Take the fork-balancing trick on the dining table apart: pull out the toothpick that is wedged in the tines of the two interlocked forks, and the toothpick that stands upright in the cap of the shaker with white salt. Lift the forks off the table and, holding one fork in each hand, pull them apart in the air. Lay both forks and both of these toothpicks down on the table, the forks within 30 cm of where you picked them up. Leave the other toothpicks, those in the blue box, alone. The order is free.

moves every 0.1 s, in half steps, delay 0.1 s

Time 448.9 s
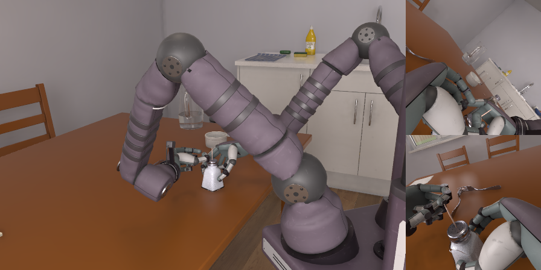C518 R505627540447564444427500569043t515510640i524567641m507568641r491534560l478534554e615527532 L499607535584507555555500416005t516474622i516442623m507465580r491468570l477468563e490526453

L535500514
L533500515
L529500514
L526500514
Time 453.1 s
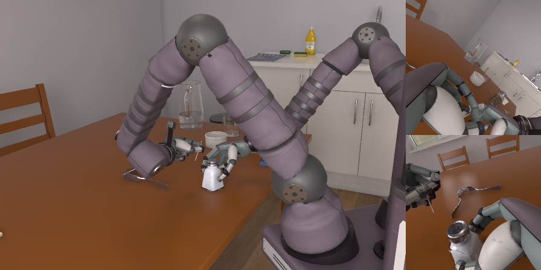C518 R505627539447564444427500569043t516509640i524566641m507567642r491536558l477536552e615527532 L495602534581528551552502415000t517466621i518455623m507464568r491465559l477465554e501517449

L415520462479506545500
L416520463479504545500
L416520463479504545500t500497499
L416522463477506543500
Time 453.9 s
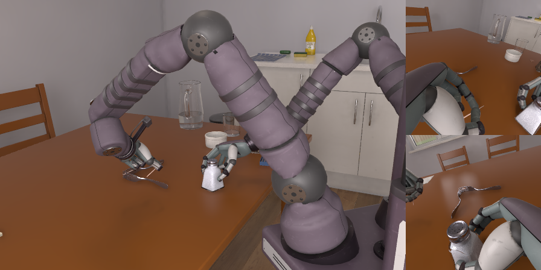C518 R505627539447564444427500569043t516509640i524566641m507567642r491536558l477536552e615527532 L464612521558575532545504411000t517466622i518455623m507463567r491464559l477465554e503516448

L419524463479506545500
L419524463479506545500
L421526465479504545500
L421526465479504545500
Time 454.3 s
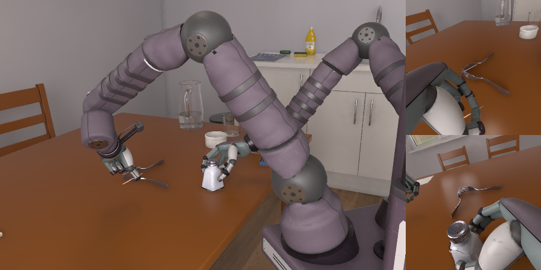C518 R505627539447564444427500569043t516509640i524566641m506567641r491536558l477536552e615527532 L449618514537591520541503409000t518466622i518456623m507463567r491464559l477465554e503516449

L421526465479504545500
L422530463477506543500
L425542466480506540500
L434558471482504536500
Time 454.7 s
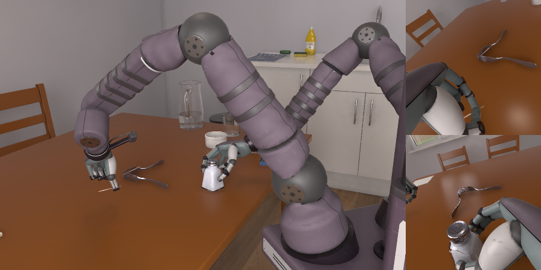C518 R505627539447564444427500569043t516509640i524566641m506567641r491536558l477536552e615527532 L434623507514599507537501407000t518466622i518456623m507463567r491464559l477465554e502517450

L455568479488502525500
L479568487
L496554496
L501536499
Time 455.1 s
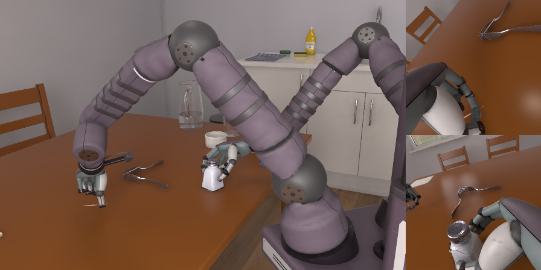C518 R505627539447564444427500569043t516509640i524566641m506567641r491536558l477536552e615527532 L426635504501600500536500407000t518466622i518456623m507463567r491464559l477465554e497520452

L503518500
hold
hold
hold
Rt500510499i499495499m500494498 Lt500498499i500501500
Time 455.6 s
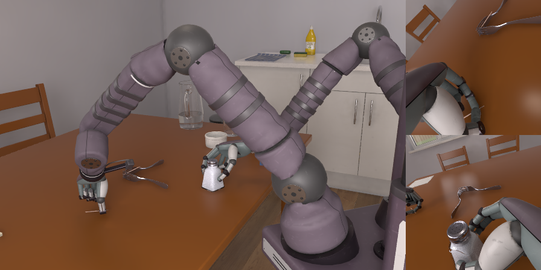C518 R505627539447564444427500569043t516509640i524566641m506567641r491536558l477536552e615527532 L426638504500600500536500407000t518466622i519456623m507463567r491464559l477465554e494522453

Rt499500500i500500501m500499500 Lt500499500i500500501
Rt500498500i500502500m500502500 Lt500502500i500498500
Rt500496500i500504500m500504500 Lt500505500i500495500
Rt500491499i500514499m500514499r500498503l500499502 Lt499511502i499485500m500501503r500501503l500501502
Rt500483499i500520499m500520499r500497507l501497506 Lt498513500i498482500m500501507r500502506l500502505
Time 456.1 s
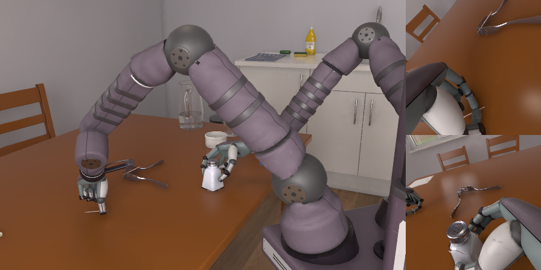C518 R505627540447564444427500569050t516505640i524570641m506571642r491536558l477536552e615527532 L426638504500600500536500407000t518469621i519453622m507463567r491464560l477465554e494522453

Rt499491500i500515500m500514499r500496508l501497507 Lt498513500i497484499m499501507r500502506l500502506
Rt499498500i500507500r500499507l500498507 Lt498509500i498496500m499501507r500502506l500502505
Rt500503500r500499505 Lt499500501i499502501m500501506r500502505l500501504
Rt500502500l500499503 Lt500496500i500504499m500500504r500501503
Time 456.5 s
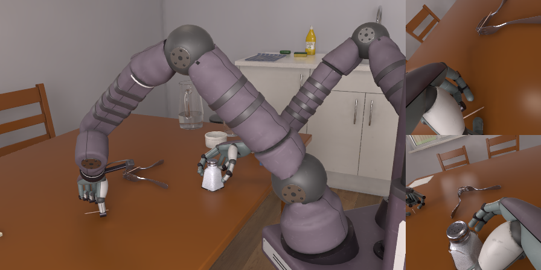C518 R505627540447564444427500569078t515495640i524588641m506588641r491533567l478532561e615527532 L426638504500600500536500407017t515483621i516437622m506465576r491467568l478468560e494522453

Rr500500502 Lt501490498i501507497m500500498r500499498l500499498
Rr500500501 Lt501487497i502511495m500500496r500500496
Lm500500496r500500496l500499497
L501496499t501493499i501506498m500500496r500499496l500499497
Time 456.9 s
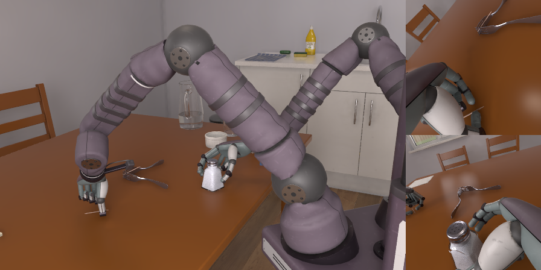C518 R505627539447564444427500569077t515496640i524588641m506588641r491532570l478531562e615527532 L426639504500600500536500407000t516471619i517447619m507465575r491468566l477467559e494522453

Lt500506502i498492504m500499504r500500505l500501504
Lt500508503i498491505m500498505
Lr500501505
Lm500500502
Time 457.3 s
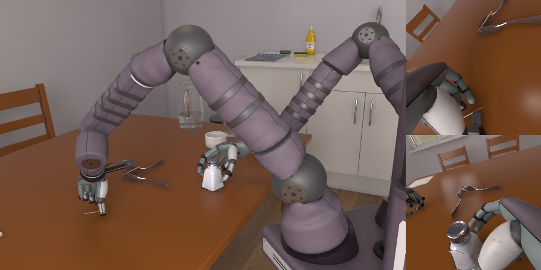C518 R505627539447564444427500569077t515496640i524588641m506588641r491532570l478531562e615527532 L426638504500600500536500407006t516474621i516441622m507464578r491468570l478468563e494522453

R503492500t500506500i500494500m500494500 L501496499m500501502
R507470504t500512500i500488500m500488500 L501480499t500495499i501505498m500501500r500500499l500500498
R512440510t500512500i500488500m500488500e540476490 L503462500t501491497i502509496m500500496r500500496l500500497
R519408515t500509500i500488500m500488500 L506438503500502500500t501488496i502511494m500500496
R518390519503500500500t500506500i500487500m500488500 L512424510500502497500t500503501i499497502m500500502r500500502l500500502
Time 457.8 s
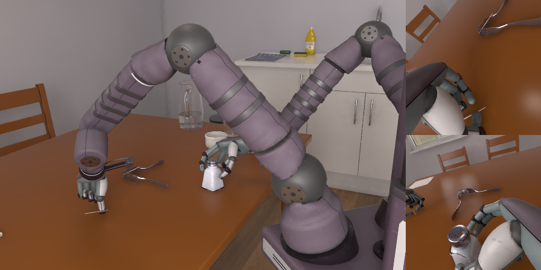C518 R506623540447564444427500569056t515507640i524577641m506577641r491532570l478531562e618525531 L426636504500600500536500407000t516470621i517445621m507465578r491468569l478468561e496521453

R495398532510498496500t500505500i500487500m500488500 L525426526502506493500m500500503
R466418546519496491500t500505500i500494500m500493500 L540438545502508487500r500500503l500500502
R432452559529494487500t500506500i500495500m500495500 L549454558503510483500m500500502
R413480568536494486500t500507500m500496500 L553460563503510483500
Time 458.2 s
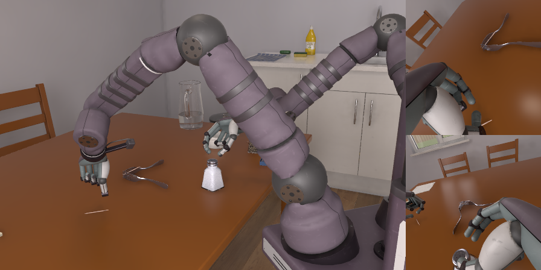C518 R505607545450568447426499568034t515514640i524562641m506563641r491532570l478531562e628523532 L429624507504600501533500406004t516473621i516443623m507465579r491468570l478468563e501517451

R401498573539494486500t500501499i499497499m500498499 L556464566505512482500
R399506573540492484500t500507498i499495498m500495498r500500498l500501498 L557464567505512482500
R397514572540492482500t500505500i500499500m500499500r500500501l500501500 L556464566503512480500
R396522567540492482500t500504501i500501501m500501501r500500501l500500501 L556464566503512480500
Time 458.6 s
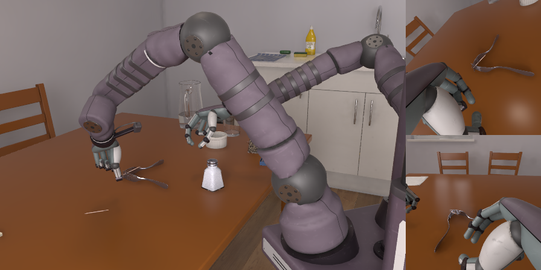C518 R490606558458582461423491564024t515520639i523558640m506559640r491532569l478531562e622538545 L439618519514599503527499404004t516473622i516442623m507465580r491468570l478468563e502516453

R396530564542492483500t500499501i500501501m500501501 L557464564503512480500
R397538563542492483500t500501500i500501500m500501500 L557464567505512482500
R399542562542492483500t500501500 L556466563505512482500
R402544559540494484500 L552466561505512482500
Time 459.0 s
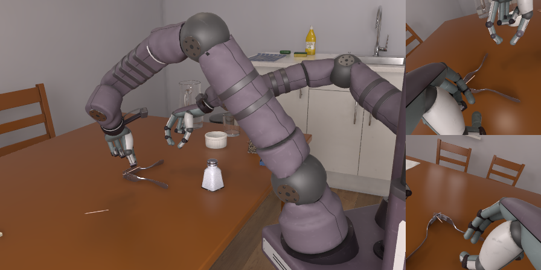C518 R473611571469593479419486557021t515523640i523559641m506559640r491532570l478532563e602551545 L449613530525597503520498402004t516473622i516442623m507465580r491468570l478468563e502517456

R413538548534494487500 L548470554503510483500
R429532539529494490500 L540474545502508487500
R457522521520496492500 L529482528
L515490513502502496500
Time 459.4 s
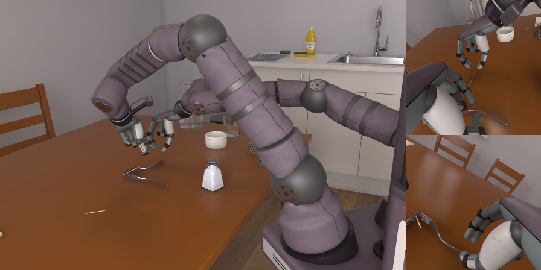C518 R458618581478597496416483552021t515524640i523559640m506560640r491532570l478532563e581568536 L457608540535594503514498401004t516473622i516442623m507465580r491468570l478468563e501518459

R494502500
hold
hold
hold
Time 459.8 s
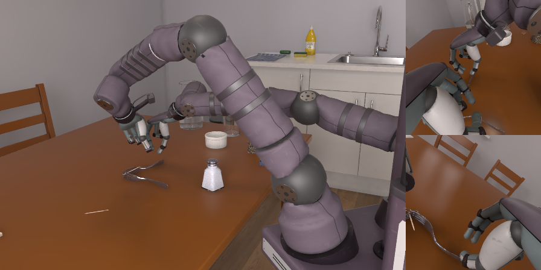C518 R456620583480598501415482550021t515524640i523559640m506560640r491532570l478532563e575573531 L459607542537593503513499401004t516473622i516442623m507465580r491468570l478468563e501518460

R502522496
R500542494
R502554496
R503548497
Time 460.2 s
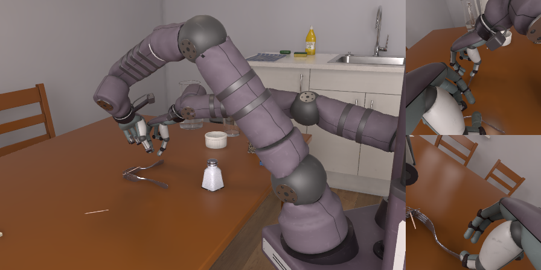C518 R455623583480598501415482550021t515524640i523559640m506560640r491532570l478532563e575574531 L458607542537593504513499401004t516473622i516442623m507465580r491468570l478468563e501518460

R503538497
R503532497
R503522497
hold
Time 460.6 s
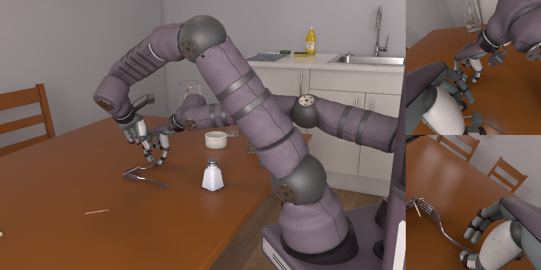C518 R455631583480598501415482550021t515524640i523559640m506560640r491532570l478532563e575576532 L458607542537593503513499401004t516473622i516442623m507465580r491468570l478468563e501518460

hold
hold
hold
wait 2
R503496497e504508504
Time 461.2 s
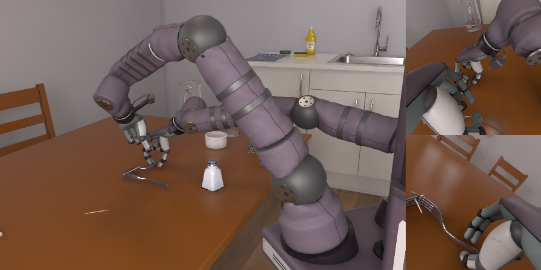C518 R455632583480598501415482550021t515524640i523559640m506560640r491532570l478532563e575577533 L458607542537593503513499401004t516473622i516442623m507465580r491468570l478468563e501518460

Re501508504 Le494504497
hold
hold
hold
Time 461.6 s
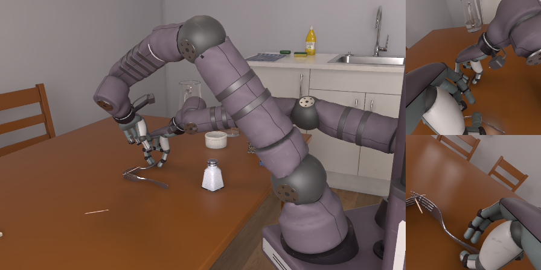C518 R455632583480598501415482550021t515524640i523559640m506560640r491532570l478532563e576577533 L459607542537593503513499401004t516473622i516442623m507465580r491468570l478468563e501518459

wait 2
Rt500505500i500495500m500495500
hold
Rt500505500i500495500m500495500
Rt500504500i500495500m500495500
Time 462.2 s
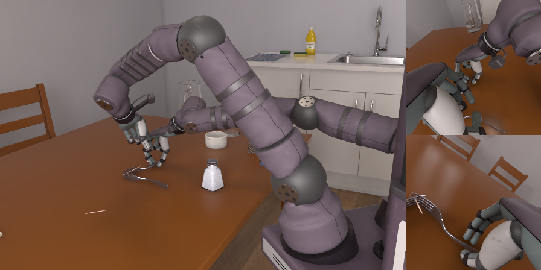C518 R455632583480598501415482550013t515528640i524556641m506556640r491532570l478532563e576577533 L458607542537593503513499401004t516473622i516442623m507465580r491468570l478468563e501518459

Rt500504500i500495500m500495500
Rt500504500i500495500m500495500
Rt500504500i500495500m500495500
Rt500504500i500496500m500496500
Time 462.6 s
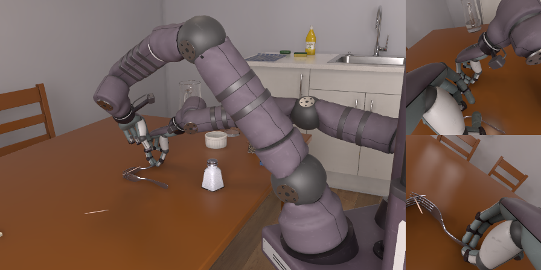C518 R455632583480598501415482550002t515533640i524550641m506550640r491532570l478532563e576577533 L458607542537593503513499401004t516473622i516442623m507465580r491468570l478468563e501518459

Rt500507498i499497498m500497498r500500499l500500499
Rt502521492i497491495m499491494r500501497l500501497
Rt503533484i495484491m498485490r500500496l500500497
Rt504535483i495482491m498483490r500500496l500500497
R504496499i495481490m501482489r500501496l500501497
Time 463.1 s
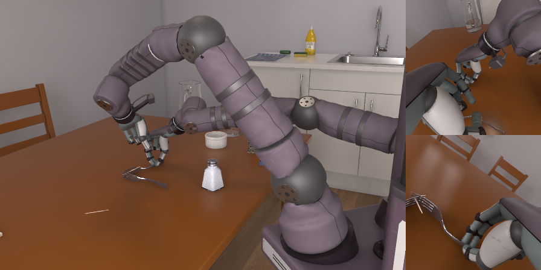C518 R455632583480598501415482550000t515536639i523548640m504548640r491533567l478532560e576577533 L458607542537593503513499401004t516473622i516442623m507465580r491468570l478468563e501518459

Rr500501496l500501497
R506496495t504537481i494479489m499481488r500501497l500501497 L503498500
R520494481499504499500t504542478m499479487r500501497l500501497 L503506500
R539494463497506497500t506542477i491482489m500479486r500501497l500501497 L503514500
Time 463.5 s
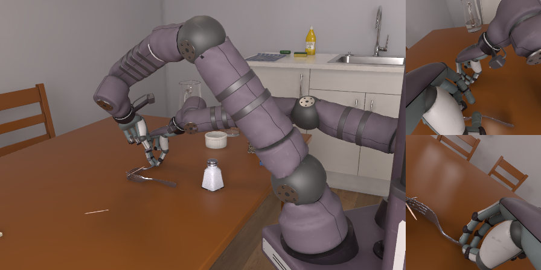C518 R455632582480598501415482550000t515535639i527545640m505548640r491534563l478533557e576577534 L458607542537593503513499401004t516473622i516442623m507465580r491468570l478468563e501518459

R561496445496510493500i494479488m499478486r500501497l500501497 L503526500
R574498433495512491500i494478487r500501497 L501534499
R583500428493514490500m499479487r500502498l499501498 L501544499
R585500426492514491500m498481487l499501499e558414503 L501550499
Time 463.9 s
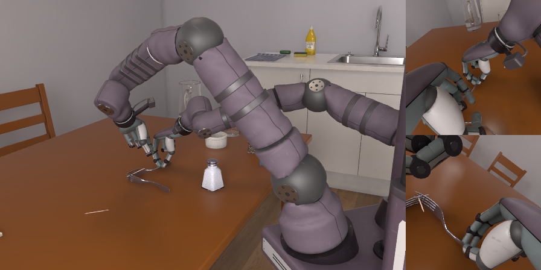C518 R463632575483598501417485554000t516536639i523548641m506546640r491535559l478534553e585563538 L458611542537593503513499401004t516473622i516442623m507465580r491468570l478468563e499519460

R571504436493512493500e547438503 L503548500
R552506454495508494500 L503544500
R529512473 L504536499
R515516486 L503528500
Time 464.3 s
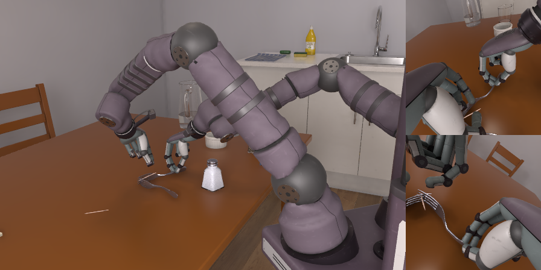C518 R475632564487599499421490560000t517536639i524548641m507546639r491537558l477535552e593550539 L459619542537593503513498401004t516473622i516442623m507465580r491468570l478468563e497522462

R507516493 L503516500
R504516496t503541478m498481488 L501508499
L501502499
hold
